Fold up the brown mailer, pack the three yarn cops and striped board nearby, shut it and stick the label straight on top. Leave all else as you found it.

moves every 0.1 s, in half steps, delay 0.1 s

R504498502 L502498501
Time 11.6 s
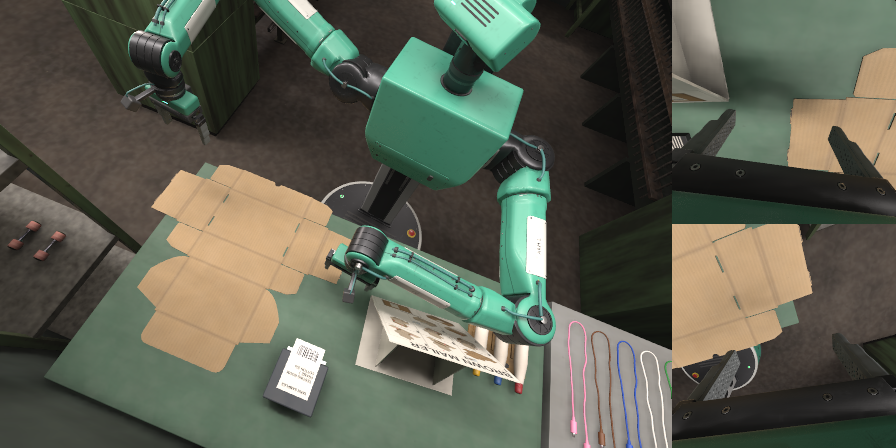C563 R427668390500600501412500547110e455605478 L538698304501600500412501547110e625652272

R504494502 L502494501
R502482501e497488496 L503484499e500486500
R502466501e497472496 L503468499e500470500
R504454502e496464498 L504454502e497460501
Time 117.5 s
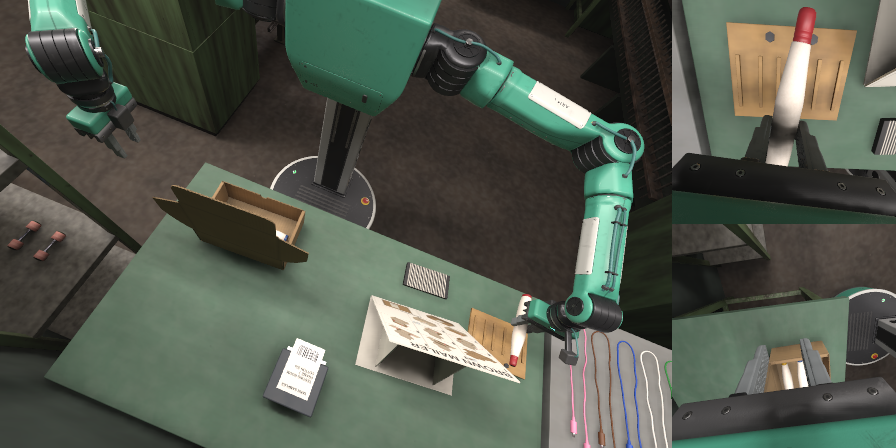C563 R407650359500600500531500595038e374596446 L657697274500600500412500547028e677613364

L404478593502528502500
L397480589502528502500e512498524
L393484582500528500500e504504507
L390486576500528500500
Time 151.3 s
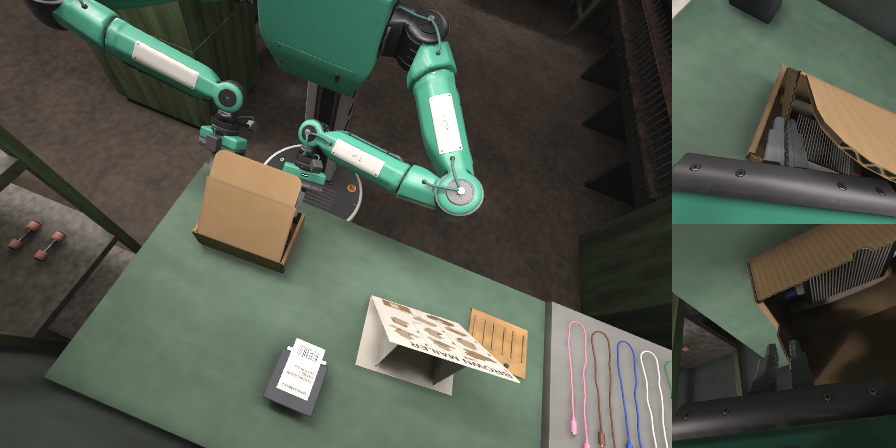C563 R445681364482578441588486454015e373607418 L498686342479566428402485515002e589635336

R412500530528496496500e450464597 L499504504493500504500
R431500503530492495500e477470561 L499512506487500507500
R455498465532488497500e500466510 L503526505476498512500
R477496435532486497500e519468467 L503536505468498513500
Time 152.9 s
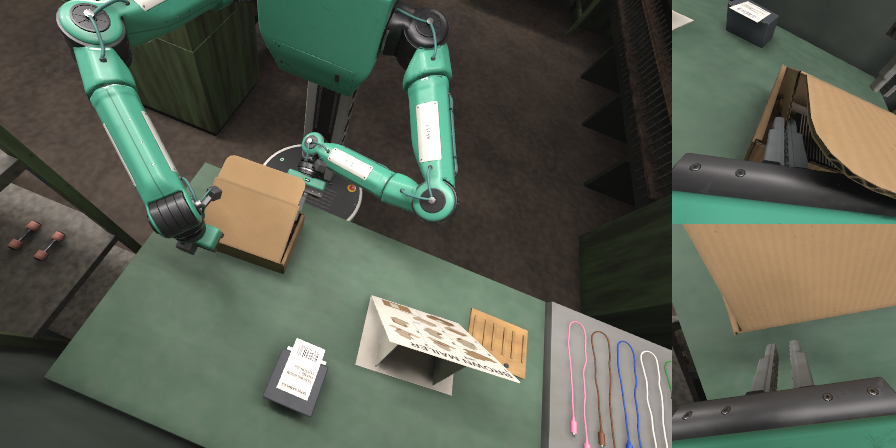C563 R448693318504599512595500469015e402609391 L498696344474540412404479519002e584647339

R534536496
R508510500
hold
hold
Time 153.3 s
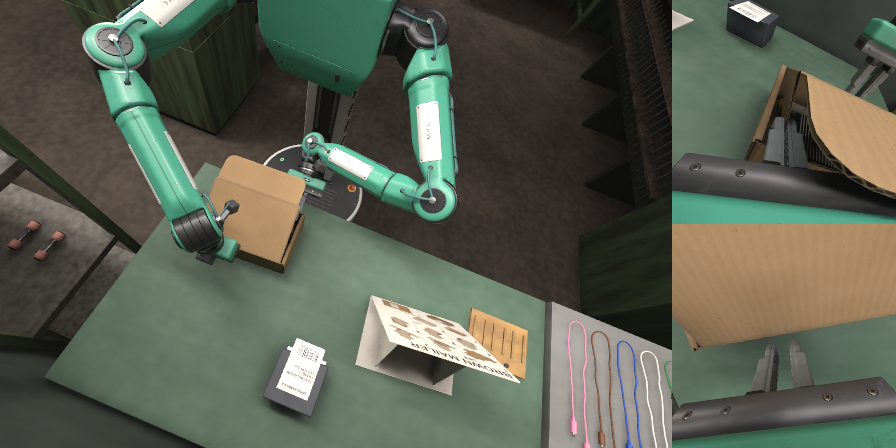C563 R454700317504599513595500468015e410615387 L498696344474540412404479519002e584647338

R498498502500500500540 L498498502498500500513
R498498502500500500540
R501498504500500500540
R501498504500500500540 L500498502
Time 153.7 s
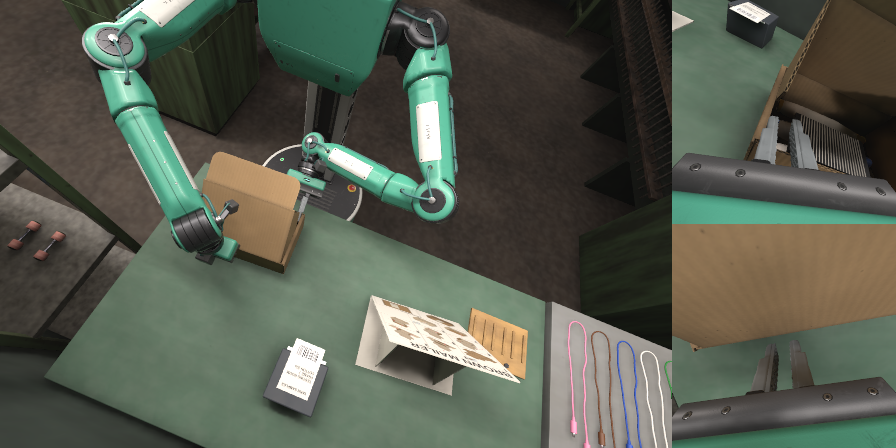C563 R454700317504599513595500468015e410615387 L498696344474539412404479519015e583647339

R500498502498500500540
R498498502498500500540
R498498502500500500525
hold
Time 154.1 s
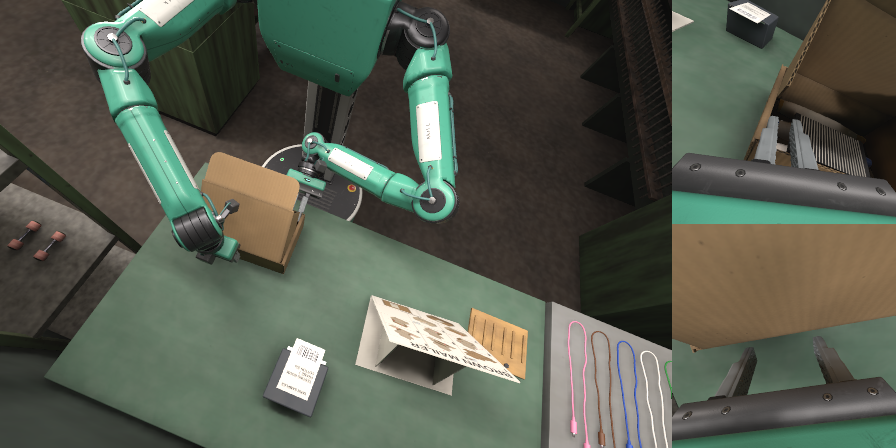C563 R454700317504599513595500468078e409615387 L498696344474539412404479519015e584647339

hold
hold
L502492510
L504480528
L505470540503504493500
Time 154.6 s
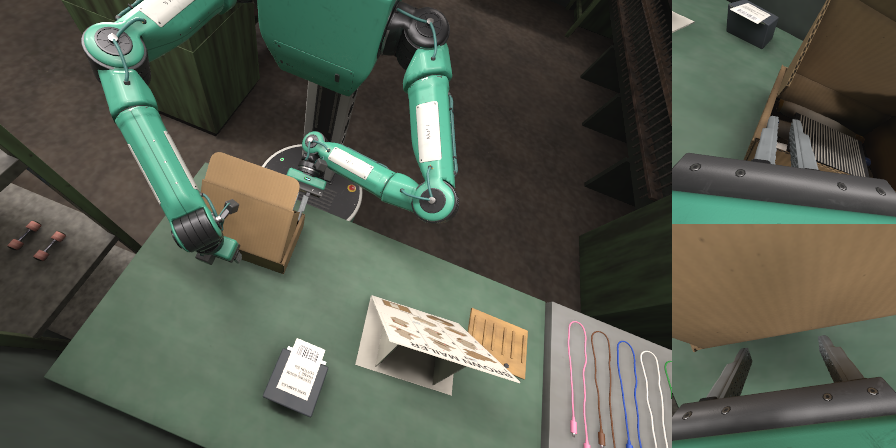C563 R454700317504599513595500468079e410615387 L499695345474539412404479519015e584647339

L499468539505514476500e479474488
L493466532508522461500e475450479
L490466529508526455500e475444479
L490466529510528453500e475442481
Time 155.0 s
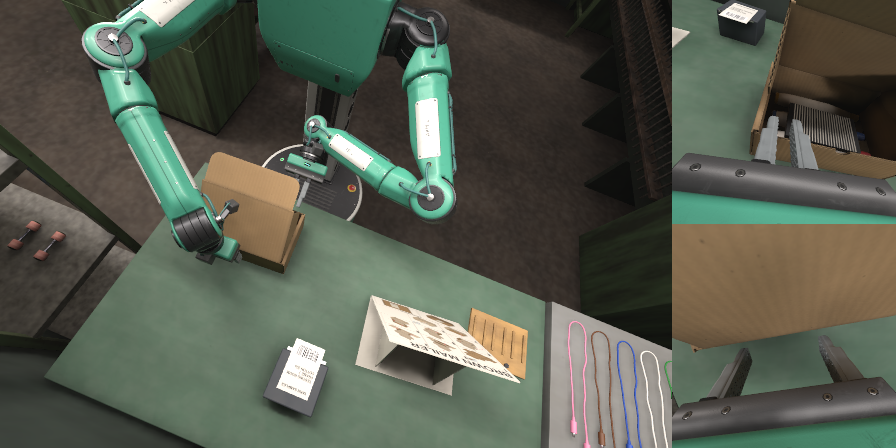C563 R454700317504599513595500468079e410615387 L498688352472548417405497530015e580642336

L490464527510528453500e477440481
L491460523508530455500e478432484
L488454519507534457500
L486450518507536459500
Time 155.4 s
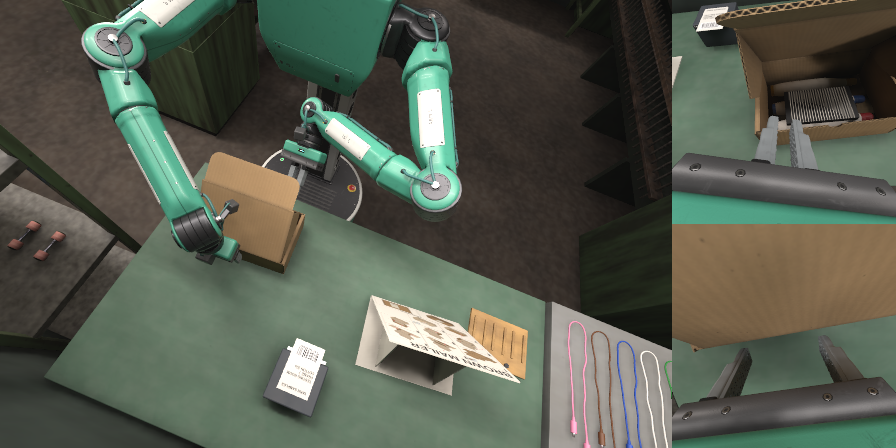C563 R454700317504599513595500468079e410615387 L496681357474563427417525551015e574630333

L487446515507536459500
L487446513507538459500
L487446513507538459500
L486446511508538461500e498420502
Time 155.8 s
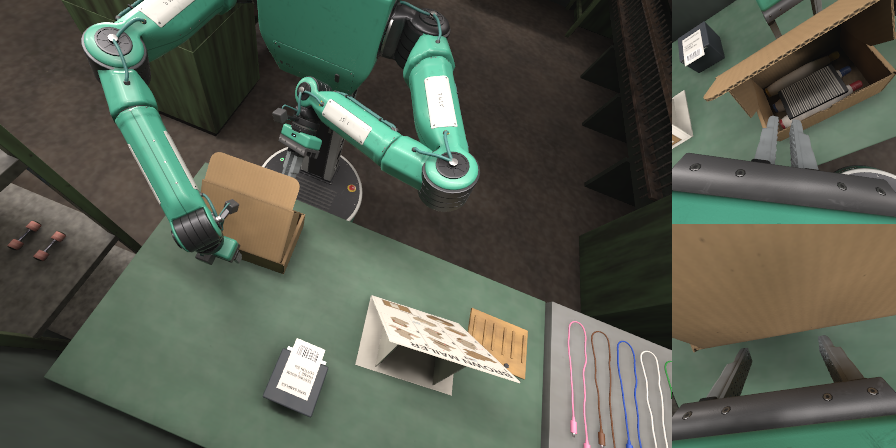C563 R454700317504599513595500468079e410615387 L493669360476574438445543572015e572613331

L486442509506540462500e497416507
L483438508504540462500e494420510
L477432505502542465500e492432512
L470428496501542467500
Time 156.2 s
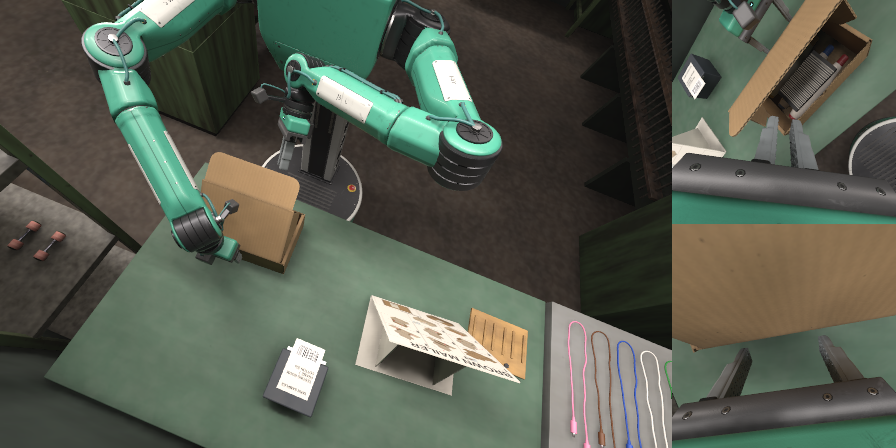C563 R454700317504599513595500468079e409615387 L489657361481583447482550585015e570595332

L464428486499542469500
L459438472498538474500
L450456452498530482500
L444478433498520490500
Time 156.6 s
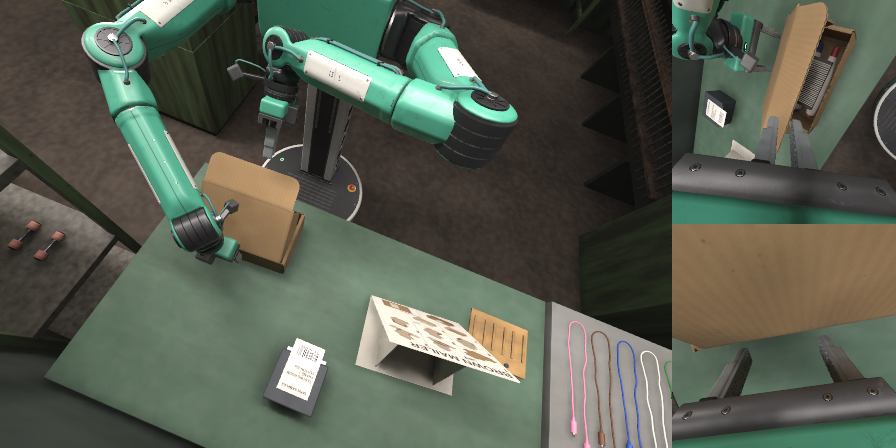C563 R454700317504599513595500468079e409615387 L481643356485586452517550585015e569583335

R500498502 L441492421497512495500e485504499
L449498430497508497500
L473498461
hold
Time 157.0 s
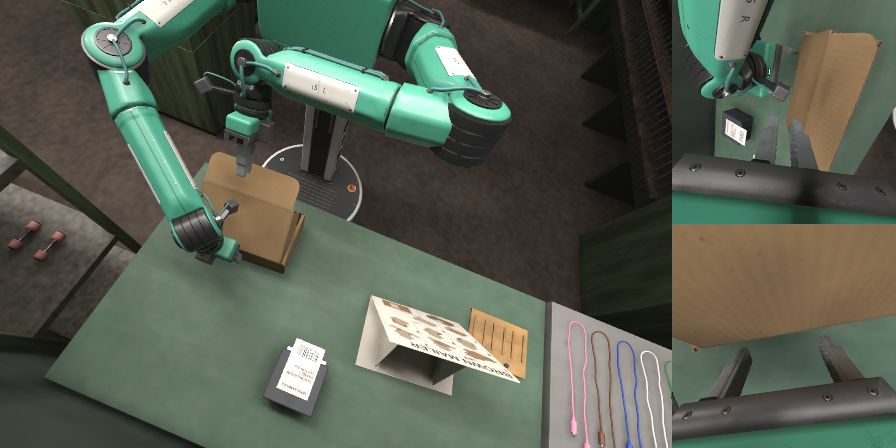C563 R454700317504599513595500468079e409615387 L470642341485587453527550583015e566583335

L503498503498500500500
hold
L500500502
hold
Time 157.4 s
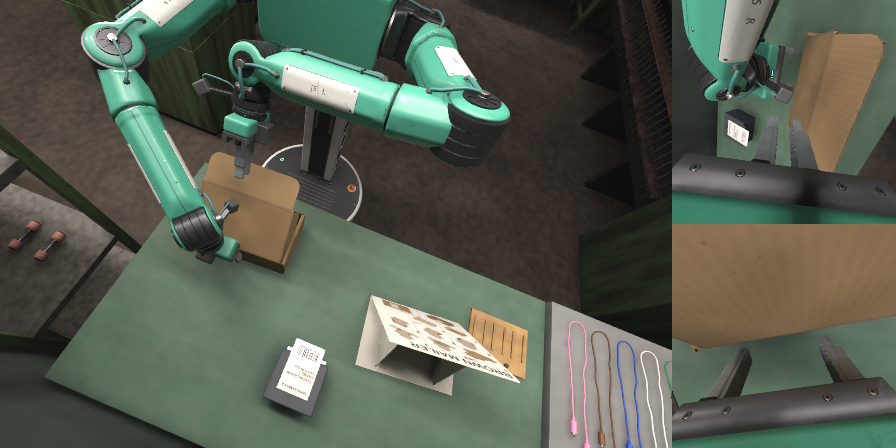C563 R454700317504599513595500468079e409615387 L470641341484586452527550582015e566583335

L500502502
hold
hold
hold
L500498502500500500540
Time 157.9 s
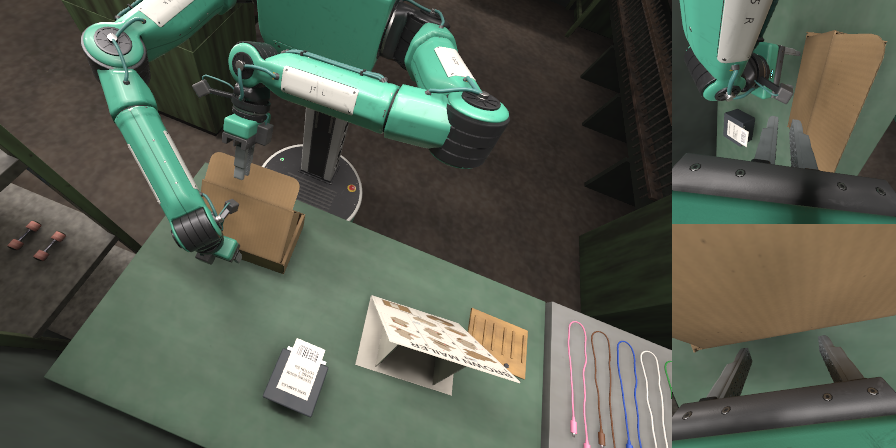C563 R454700317504599513595500468079e409615387 L470642341484586452527550582015e566584335

L500498502500500500540
L500498502500500500540
L500498502500500500524
hold
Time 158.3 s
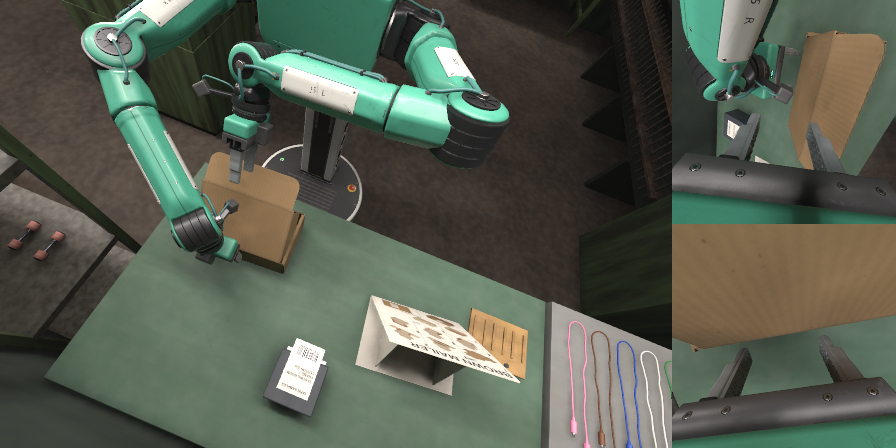C563 R454700317504599513595500468079e409615387 L470642341484586452527550582055e566584335

hold
hold
hold
R503500505500498500500 L504508509
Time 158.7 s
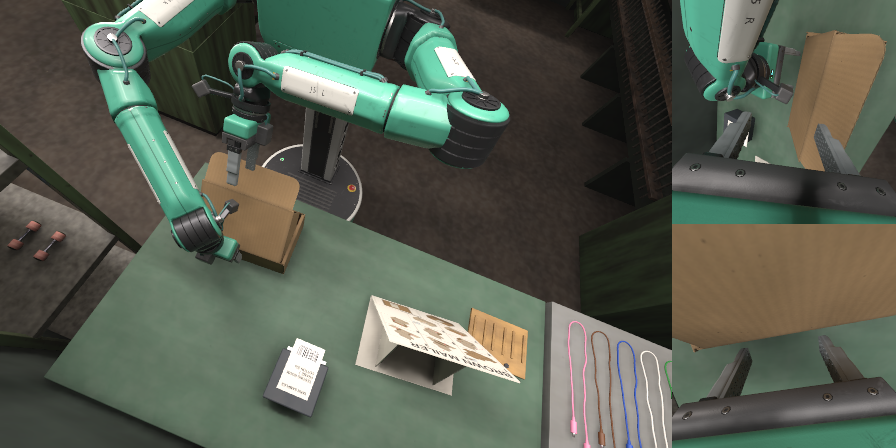C563 R454700317504599513595500468079e409615387 L470642340485587452527550582075e566584335

R509506512500496500500 L510532524500498500500
R512510516 L514550536500496500500
L515552538
L512552534
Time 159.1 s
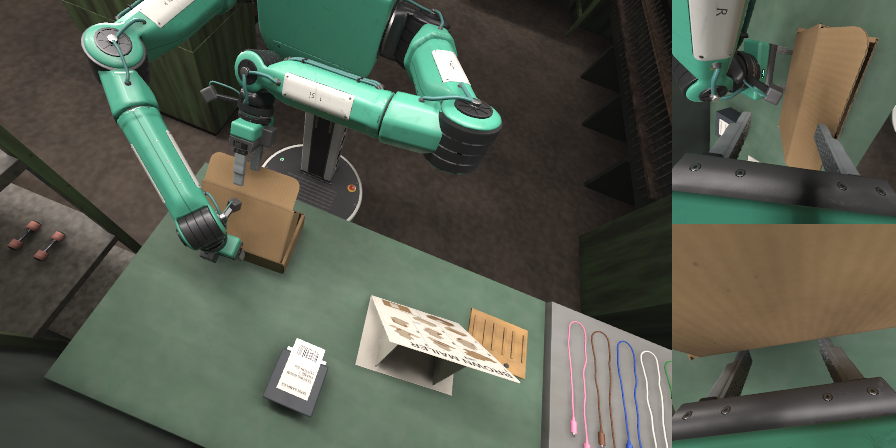C563 R456702319504599513595500470079e409615387 L472649345485587452525550583075e564586334

R500498502 L511552530
L508554527e488528494
L507558521e485528497
L505560513
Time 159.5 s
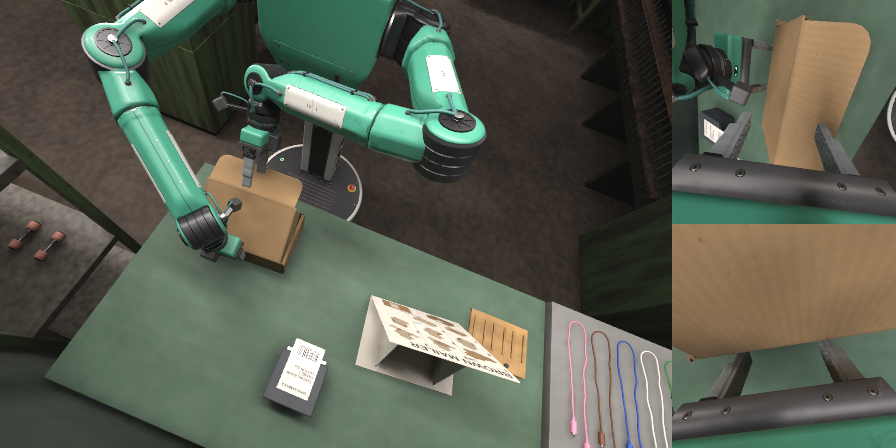C563 R456702319504599513595500470079e409615387 L474659351485587452525550583075e562592333

L501558504
L498556492
L493554479
L491554469
